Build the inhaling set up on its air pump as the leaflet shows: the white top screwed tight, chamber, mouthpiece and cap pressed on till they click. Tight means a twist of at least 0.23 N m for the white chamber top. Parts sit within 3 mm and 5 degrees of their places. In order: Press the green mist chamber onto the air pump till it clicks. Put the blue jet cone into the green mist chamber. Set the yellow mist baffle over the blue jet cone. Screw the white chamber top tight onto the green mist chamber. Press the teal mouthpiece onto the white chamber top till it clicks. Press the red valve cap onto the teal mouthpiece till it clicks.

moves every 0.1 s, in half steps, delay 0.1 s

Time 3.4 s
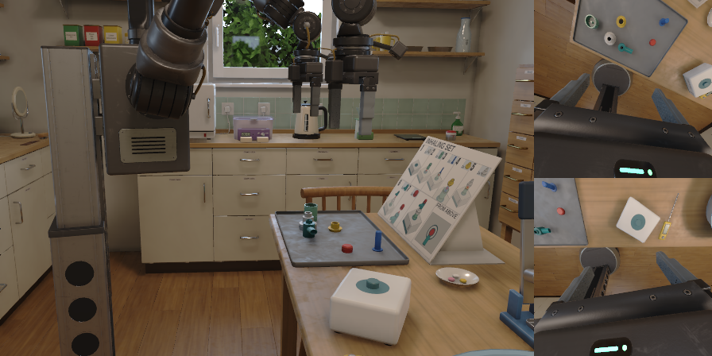C512 R536524458500600500530500405110e489439418 L524524553500600500530500405110e468432588

hold
B500500502
B500500509
B500500519
B500500529
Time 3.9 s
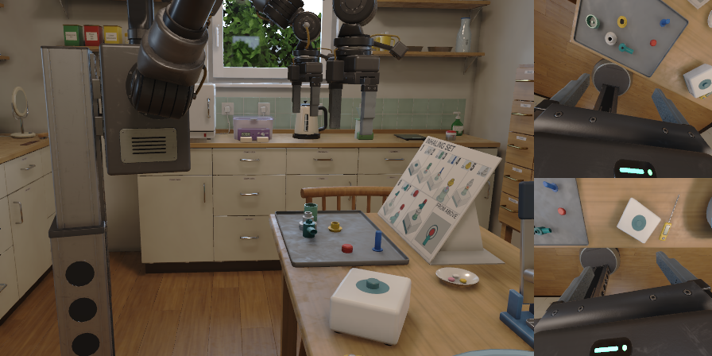C512 R537524460500600500531500405110e490439419 L524524554500600500532500405110e468432589

R500500504 L500500504 B500500538
B500500546
R501498503 L498500504 B500500555
R501498503 B500500562
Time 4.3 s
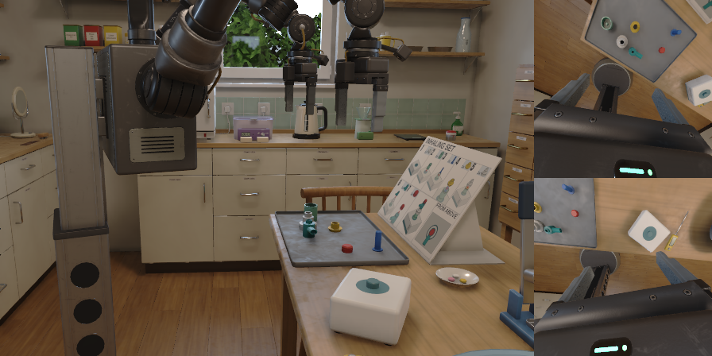C512 R544524475500600500542500409110e501439427 L520524567500600500542500409110e461432594

B500500569
B500500574
B500500578
R499500502 B500500582
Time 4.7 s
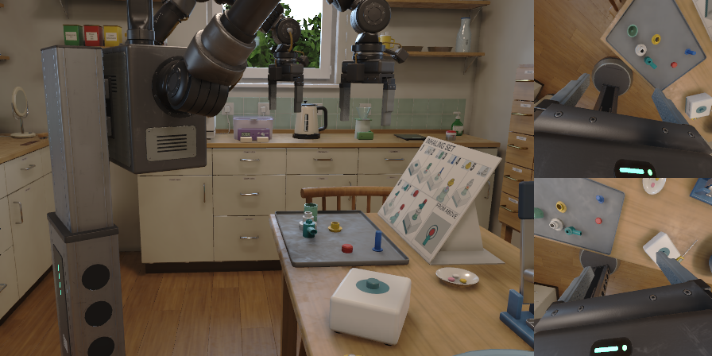C512 R553524502500600500559500419110e519439446 L510524588500600500559500419110e448432602

B500500585
B500500586
B500500586
L497500501 B500500585
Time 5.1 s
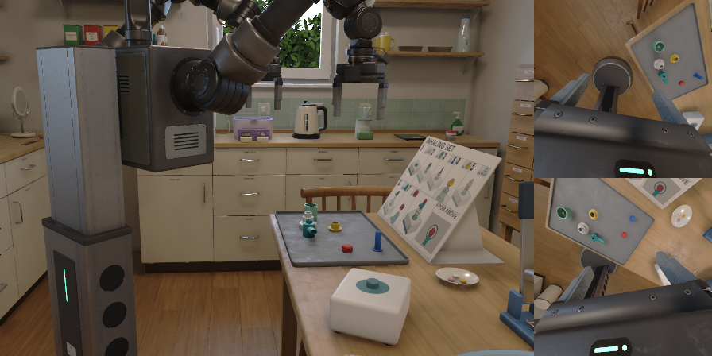C512 R555524537500600500577500436110e535439474 L493524610500600500577500436110e429432609

R498498499 B500500585
B500500581
B500500578
L500498500 B500500572
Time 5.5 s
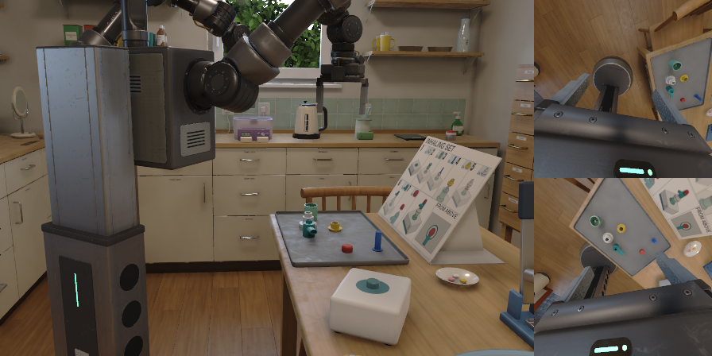C512 R549524571500600500590500456110e545439505 L471524627500600500590500456110e410432611

B500500565
B500500559
R502500496 B500500551
L501500498 B500500544
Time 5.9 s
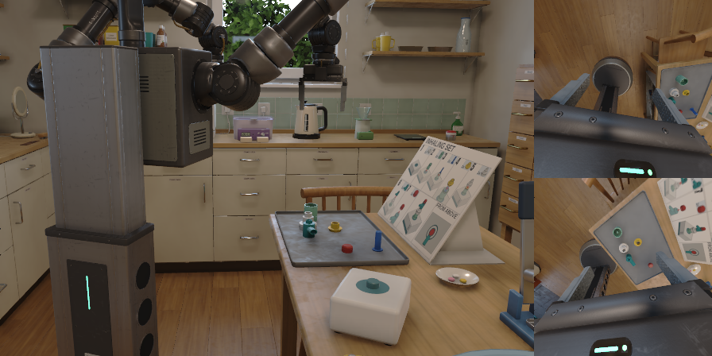C512 R539524595500600500596500473110e547439531 L453524636500600500596500473110e394432608

B500500535
B500500525
R501500498 B500500515
R502500496 L504500497 B499500506
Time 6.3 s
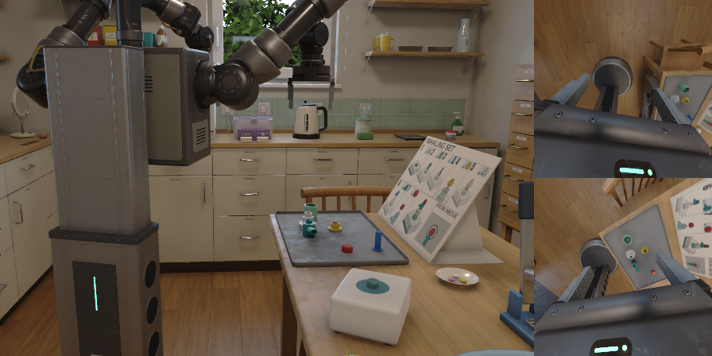C512 R532524606500600500598500482110e546439544 L443524639500600500598500482110e386432606

B492500501
B480500499
B466500499
B453500499
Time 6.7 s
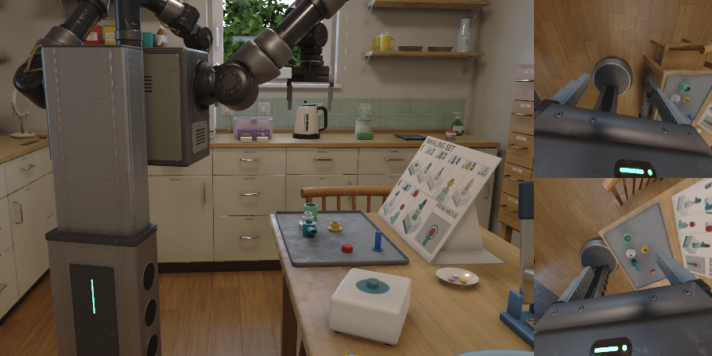C512 R531525603500600499598500483110e545439542 L442525635500600499599500483110e385432602

B444500499
B437500499
B435500500
B435500500
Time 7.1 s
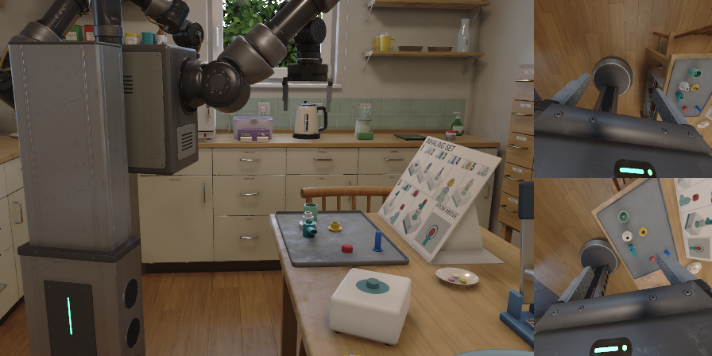C512 R527524578500600500598500482110e542439521 L438524611500600500598500482110e381432581

B440500500
B446500499
B456500499
B467500499
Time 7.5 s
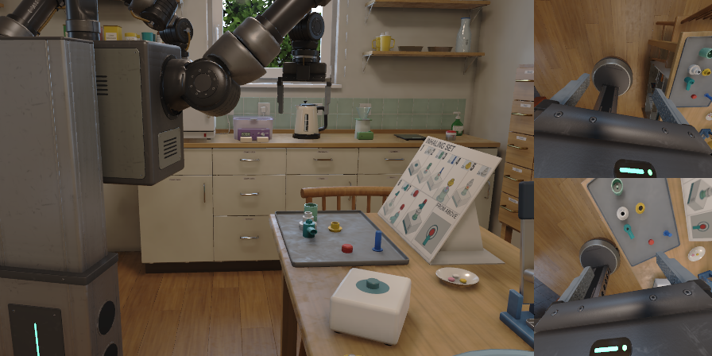C512 R523524554500600500598500482110e537439496 L434524587500600500598500482110e377432557

B482500500
B494500499
B500500494
B501500487
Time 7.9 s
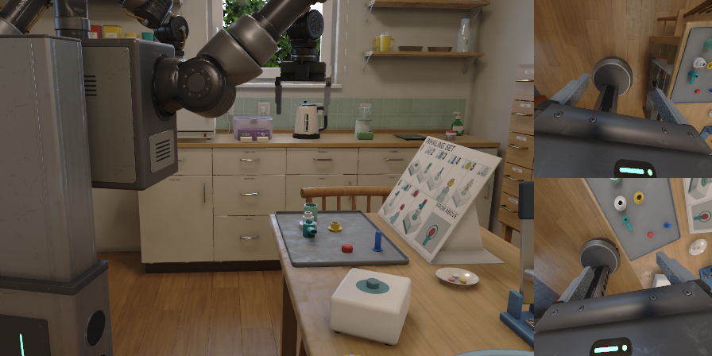C512 R522524547500600500598500482110e536439487 L433524580500600500598500482110e375432547

B501500479
R500498491 B500500471
R502498492 B500500464
B500500458
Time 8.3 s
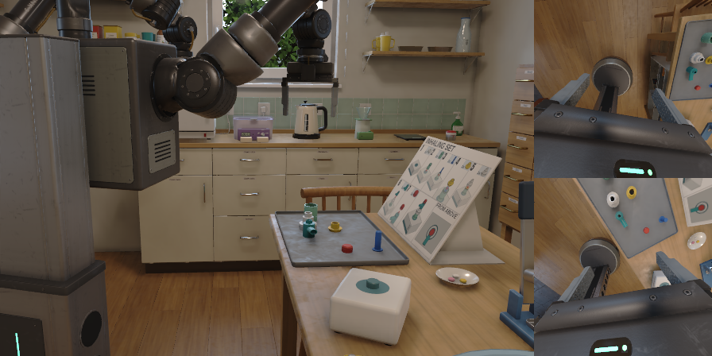C512 R527524539500600500597500476110e536439480 L440524578500600500597500476110e379432549

L502500501 B500500452
B500500446
B500500440
B500500435
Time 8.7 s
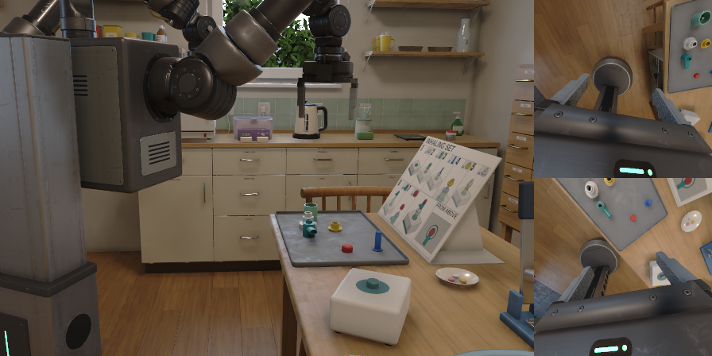C512 R535524521500600500593500462110e537439461 L455524572500600500593500462110e390432551

R500500496 B500500431
L500500500 B500500425
B500500422
B500500418
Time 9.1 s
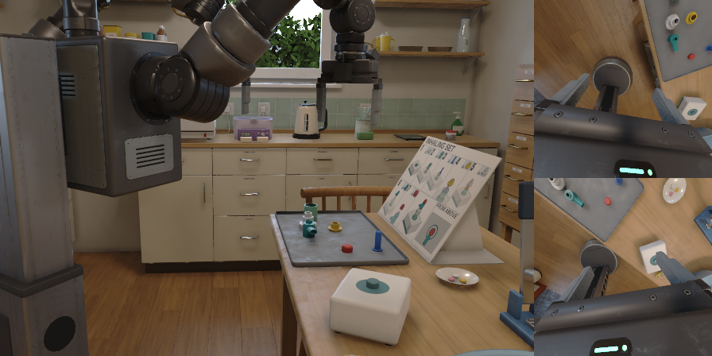C512 R543524493500600500583500444110e532439435 L474524559500600500583500444110e406432552

B500500415
B500500414
B500500412
R498498499 L498500499 B500500411
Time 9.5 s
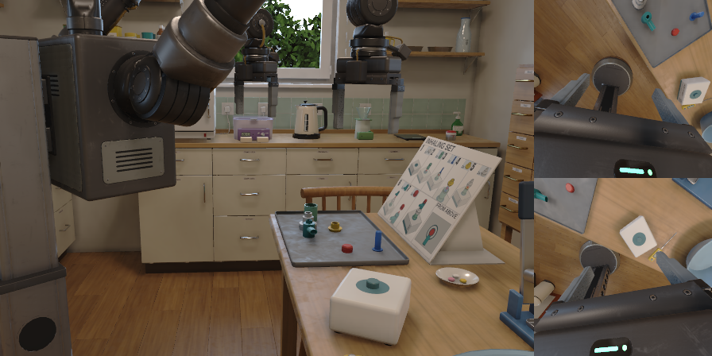C512 R544524458500600500567500426110e520439405 L494524539500600500567500426110e426432549

B500500410
B500500410
B500500411
B500500412
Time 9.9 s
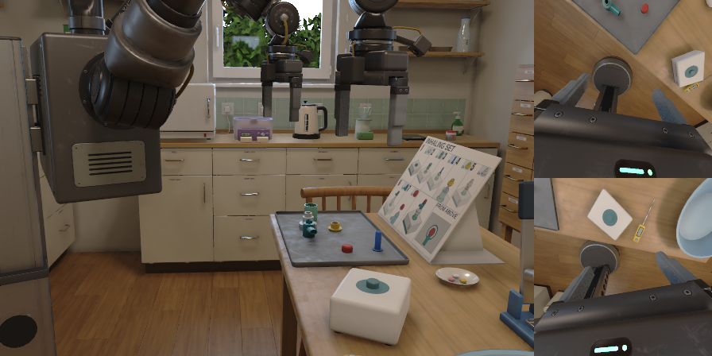C512 R536524422500600500546500411110e500439377 L508524514500600500546500411110e445432540

B500500416
B500500418
B500500420
B500500425
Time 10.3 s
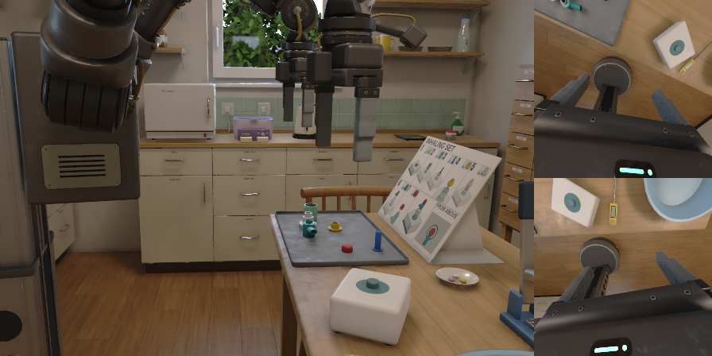C512 R521524392500600500524500403110e474439356 L515524487500600500524500403110e460432528

B500500428
B500500433
R501500503 B500500439
B500500445
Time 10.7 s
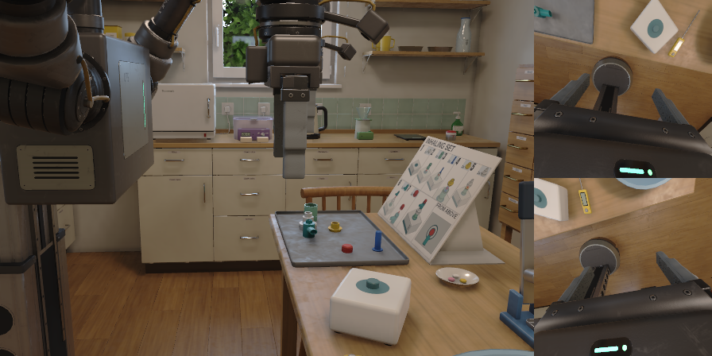C512 R503524369500600500504500400110e449439344 L516524464500600500504500400110e471432515

B500500451
L501498503 B500500457
B500500463
B500500470
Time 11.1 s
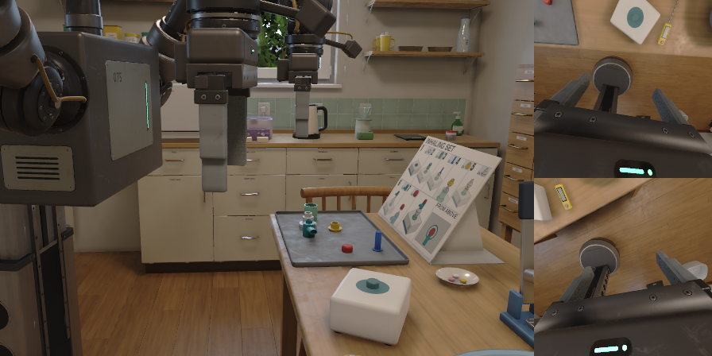C512 R488524357500600500490500401110e430439339 L514524448500600500490500400110e477432504

L501500503 B500500477
R503498504 B500500484
B500500492
hold
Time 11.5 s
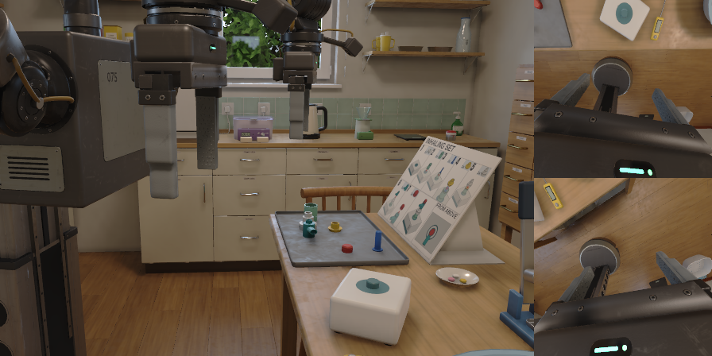C512 R481524352500600500484500401110e421439337 L513524442500600500484500401110e479432499

L501500503
hold
R500500500
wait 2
L502500514500496500460
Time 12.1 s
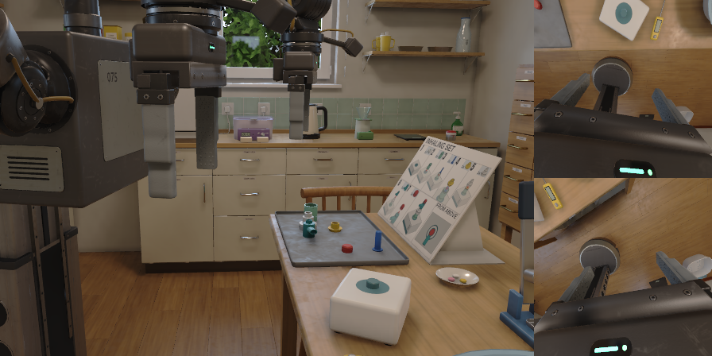C512 R481524352500600500484500401110e421439337 L513524442500600500484500401110e479432499

L505500531500490500460
L507500555500480500460
L510500574500474500462
L514498598500466500500
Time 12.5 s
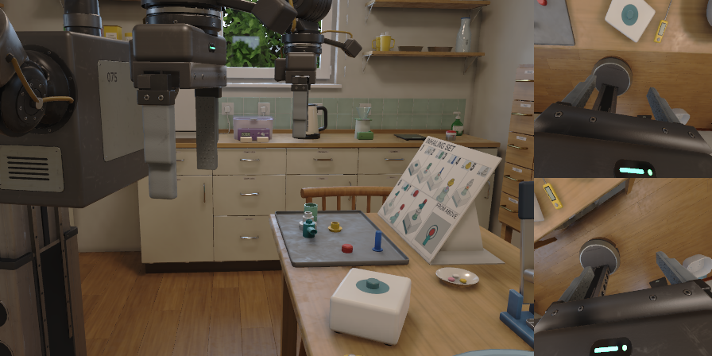C512 R481524352500600500484500401110e421439337 L514524448500600500491500400083e480430503

L516498617500458500500e528494607
L518500631500452500500e539506629
L518502636500452500500e540518636
L519506639502450501500e530524633
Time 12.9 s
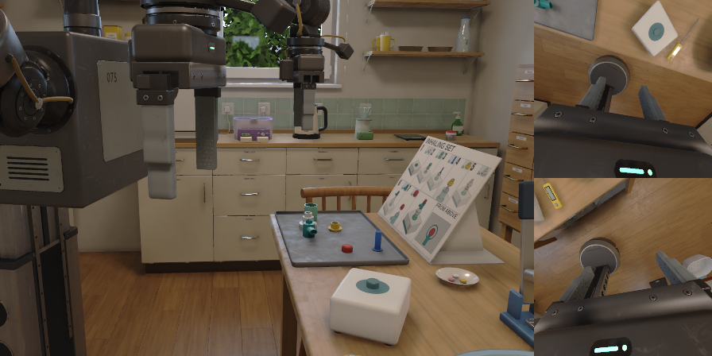C512 R481524352500600500484500401110e421439337 L517524470500600500519500402059e485429524

L518514640502450501500e528536634
L518528640502450501500e529550632
L519542639502450501500e527562631
L521562639502450501500e521572624
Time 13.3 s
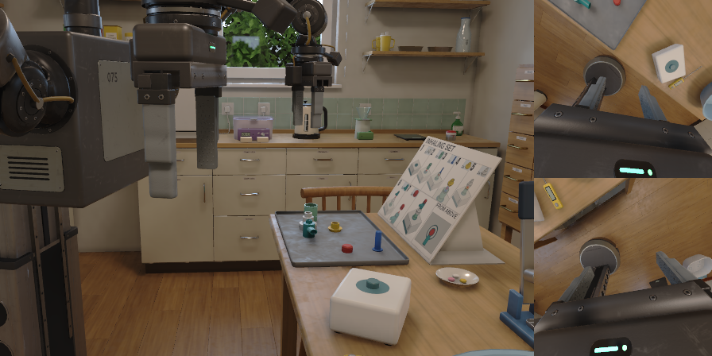C512 R481524352500600500484500401110e421439337 L521526498500600499551499414059e491436552

L521578639502450501500e518588622
L519590639503450499500e510594616
L519598639501450498500e495592609
L519600639501450498500
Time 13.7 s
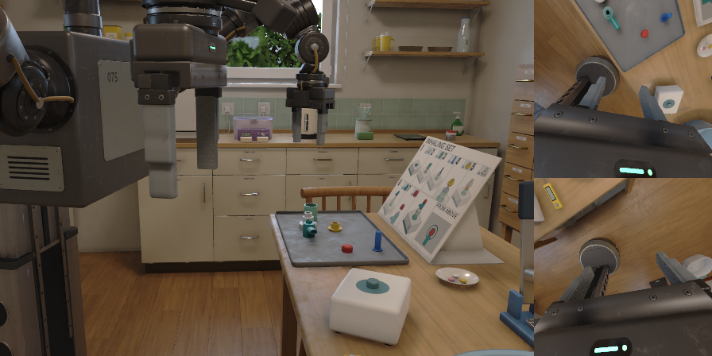C512 R481524352500600500484500401110e421439337 L525541526500600499578500437059e494453577

L519602639502450501500
L519604639502450501500e475602588
L521604639503450499500
L521604639501450498500e466604570
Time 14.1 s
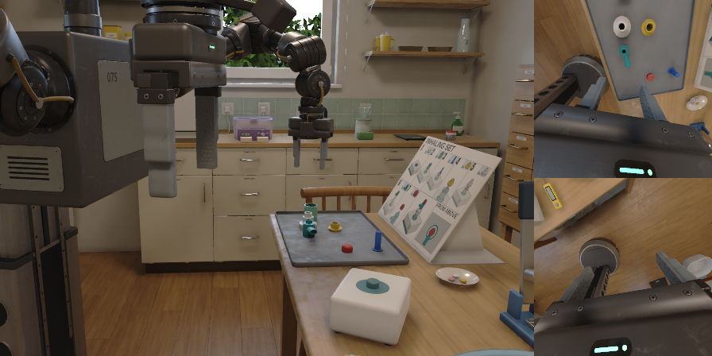C512 R481524352500600500484500401110e421439337 L528562553499600499595500467059e490472597

L521602639501450498500e465590557
L516594626501454498500e466582546
L516582613503460499500e476566531
L514566589503468499500e483556521
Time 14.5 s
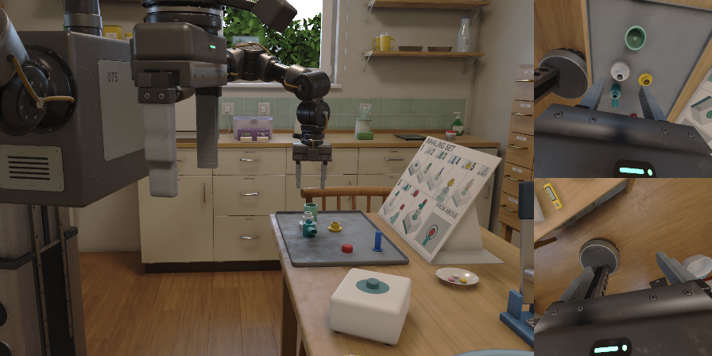C512 R481524352500600500484500401110e421439337 L532582580499600499600501501059e484490609

L511548568503476499500
L508530542501486498500
L505516522501492498500
hold
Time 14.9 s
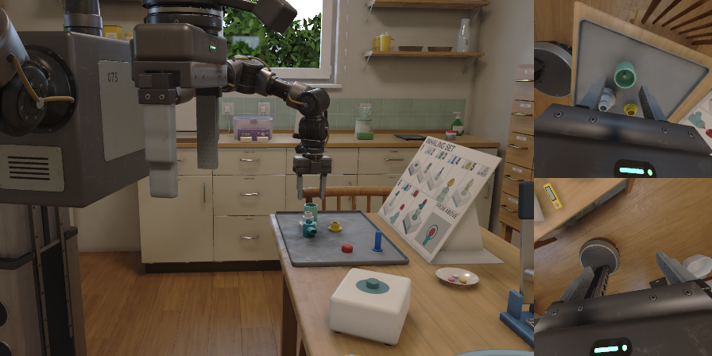C512 R481524352500600500484500401110e421439337 L534593595499600500598501519059e481498611

hold
hold
L502500501
hold
L500506500
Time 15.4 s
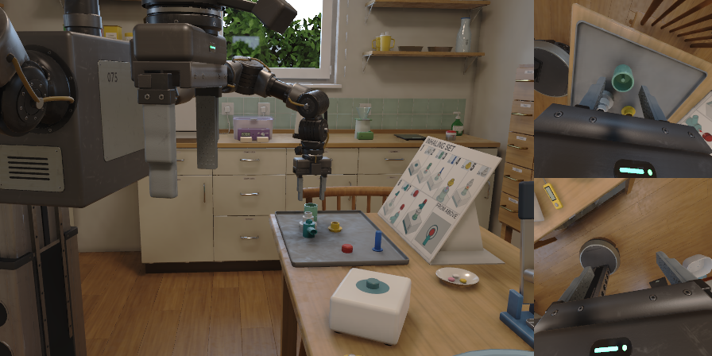C512 R481524352500600500484500401110e421439337 L534593596500600500598500520059e481499611

L498516499
L500526500e502518501
L501534498e504522500
L500536500
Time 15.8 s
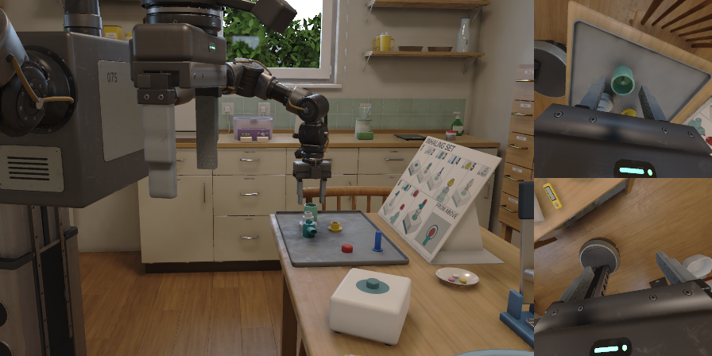C512 R481524352500600500484500401110e421439337 L534597596500600500598500520059e482500611

L501536498
L501532498
L501520498
L500510500
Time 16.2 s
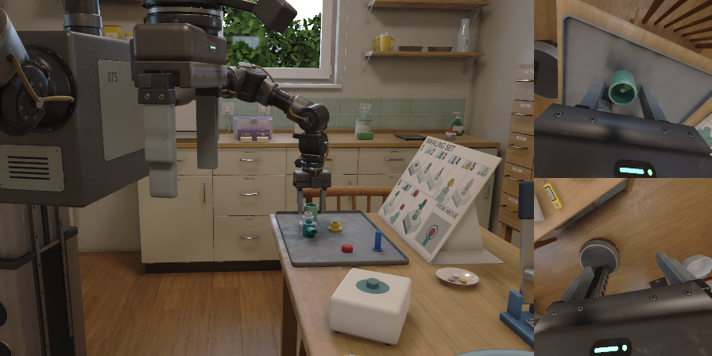C512 R481524352500600500484500401110e421439337 L534604595500600500598500520059e484504610

L500502500
hold
L500498500500500500460
L500500500500500500460
L500500500500500500460
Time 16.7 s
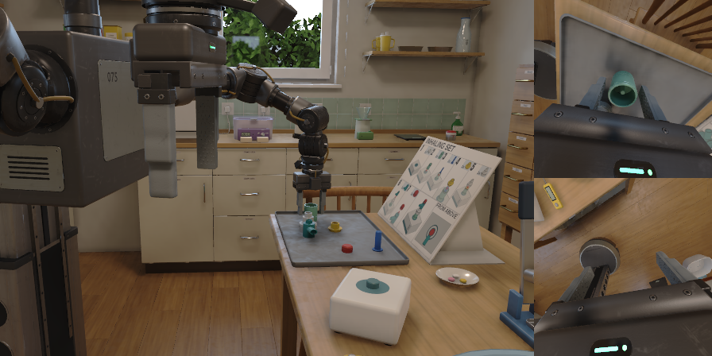C512 R481524352500600500484500401110e421439337 L534605596500600500598500520059e484504610

L500500500500500500460
L500500500500500500460
L500500500500500500490
L498500499500500500490
L498500499500500500490
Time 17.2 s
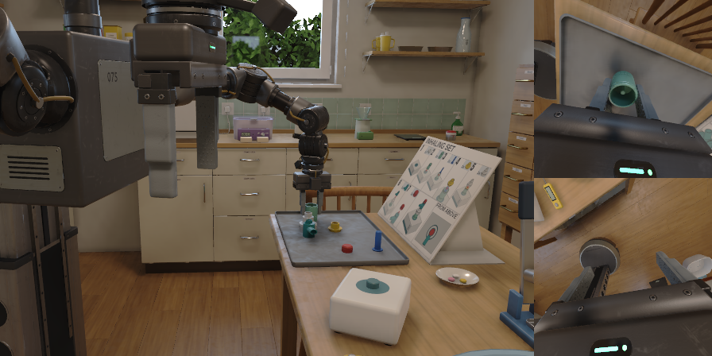C512 R481524352500600500484500401110e421439337 L534605596500600500598500520041e484505610

hold
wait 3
L500488500
L500476500
L500460500
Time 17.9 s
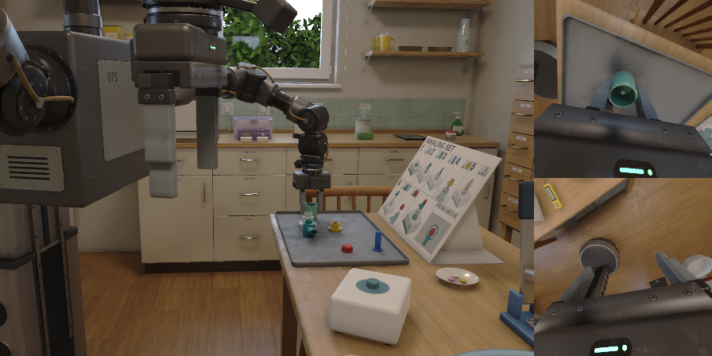C512 R481524352500600500484500401110e421439337 L534604595500600500598500520041e484504610

L498446499
L500428491
L502420479500498500500
L504420460500496500500
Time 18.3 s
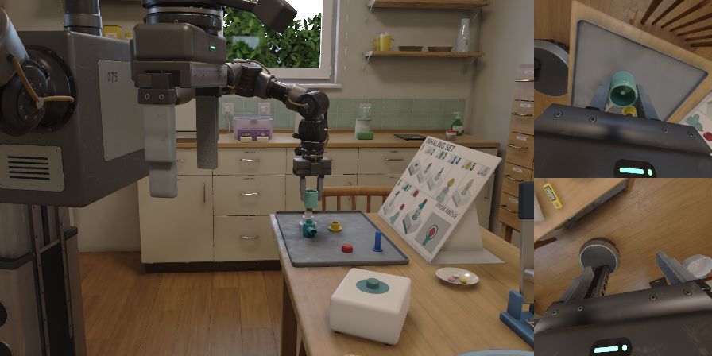C512 R481524352500600500484500401110e421439337 L534592594500600500598500520041e481501612

L507428441500492500500
L509442418500490500500e531458473
L510458398499488502500e546458460
L512474381499486502500e559466449
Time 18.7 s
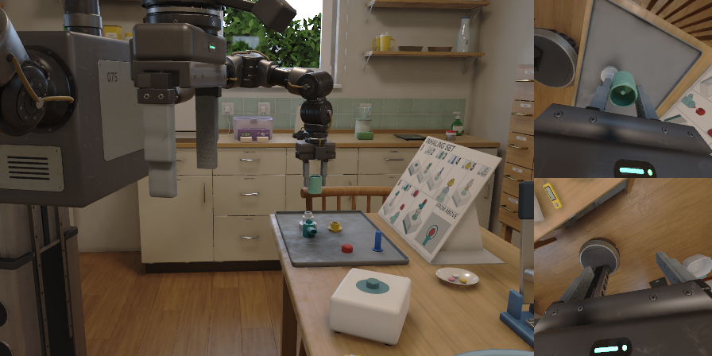C512 R481524352500600500484500401110e421439337 L536578581501600500597499526041e483494610

L512488372499486502500e565476441
L512496368500486500500e569482432
L513498366500484500500e571486424
L513500364498484499500e570478412
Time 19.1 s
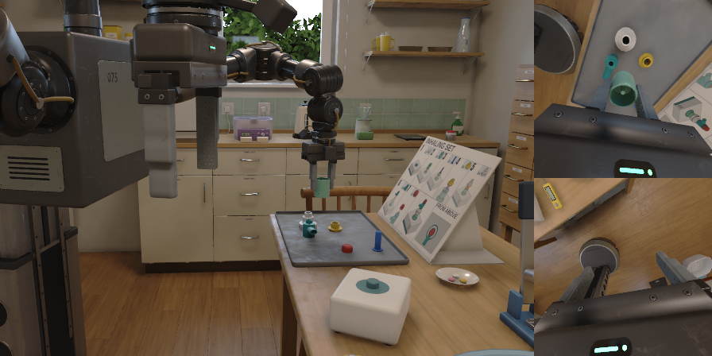C512 R481524352500600500484500401110e421439337 L538576555500600501594500535041e496488598

L513500364498484499500e566472403
L513500366498484499500e562480397
L512500363500484500500
L513498364500484500500
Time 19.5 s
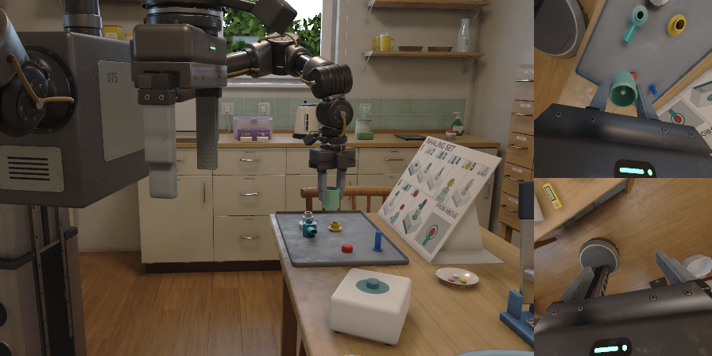C512 R481524352500600500484500401110e421439337 L541576528500600500589500546041e510484579

L513500366498484499500
L513500366498484499500
L513500366498486499500
L513498366500486500500
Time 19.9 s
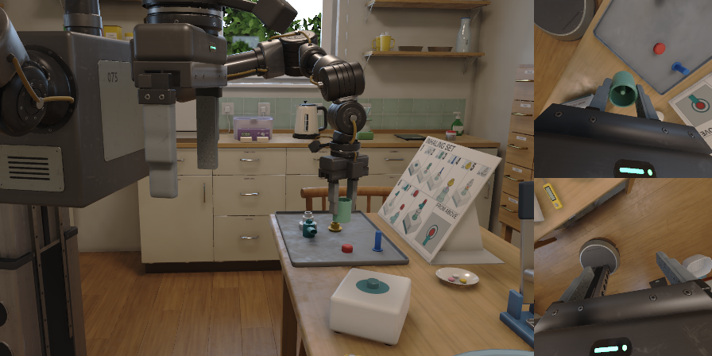C512 R481524352500600500484500401110e421439337 L543576501500600500583500556041e519485556

L513498366500484500500e514504371
L513500366500484500500e505504368
L513500366498484499500e492494362
L512500372498486499500e483496367
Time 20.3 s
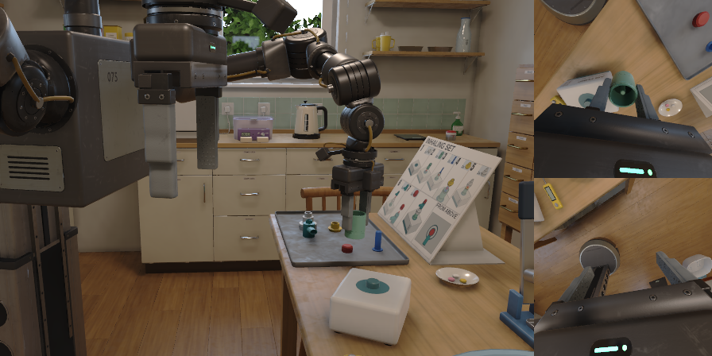C512 R481524352500600500484500401110e421439337 L546576473499600500577500564041e523486529

L512498385499488497500
L510506402499488497500
L508514421499490497500
L507522445500494500500
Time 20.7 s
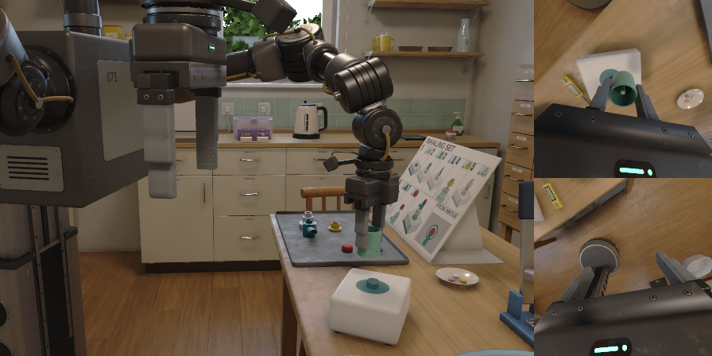C512 R481524352500600500484500401110e421439337 L548577451500600500570500571041e519487504

L504526464500496500500
L503526481
L502524492
L501518498
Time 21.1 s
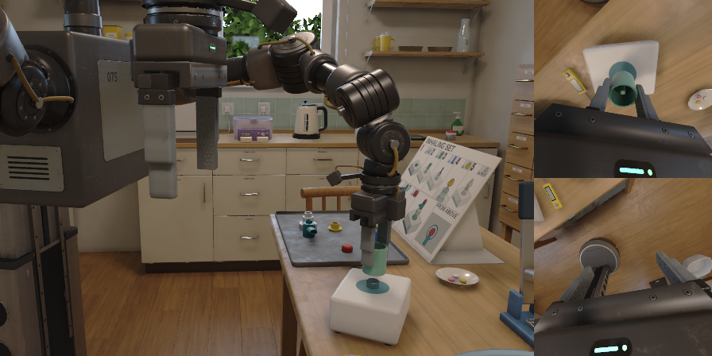C512 R481524352500600500484500401110e421439337 L549582444500600500568500573041e515493493

L500510500
L500504500
hold
hold
hold
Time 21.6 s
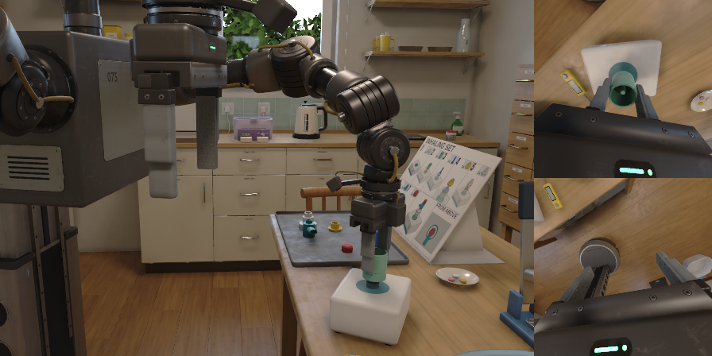C512 R481524352500600500484500401110e421439337 L549584443500600500569500573041e515495492

L499504502
L498506504
L496510503
L499510502
L500508500
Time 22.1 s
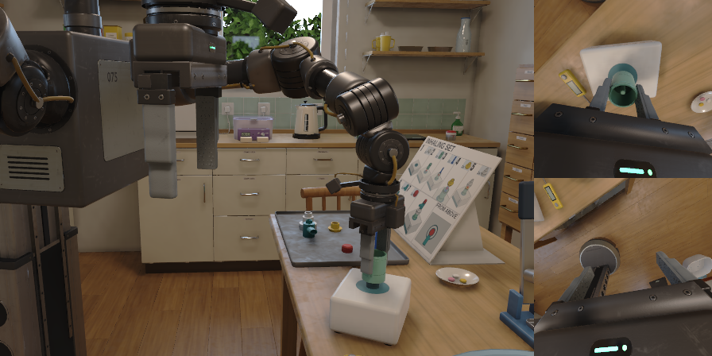C512 R481524352500600500484500401110e421439337 L548585444500600500569500573041e516495493

L500504500
hold
L500502500
hold
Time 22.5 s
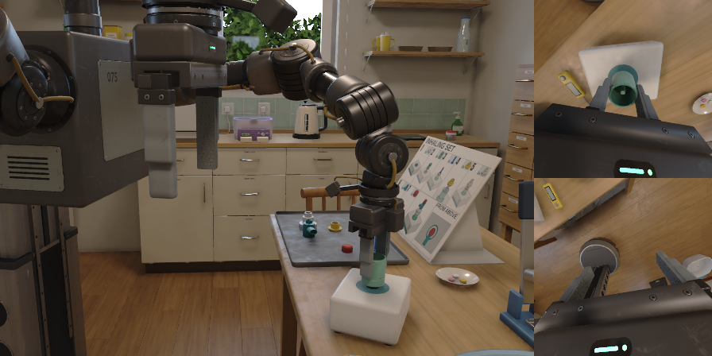C512 R481524352500600500484500401110e421439337 L548586444500600500569500573041e516496493

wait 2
L500504500
L500508500
L499514502
L499516502
